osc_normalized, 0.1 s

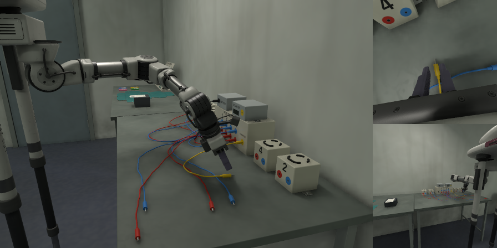R 794 -242 868, 42 -6 -90, -16 -99 0, 20. Base. Camera 471 -944 1239, 25 93 -29, 97 -26 -1

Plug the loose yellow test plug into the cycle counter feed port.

[-0.003, 0.001, -0.013, 0.000, 0.000, 0.000, 0.63, 0.000, 0.000, 0.000]
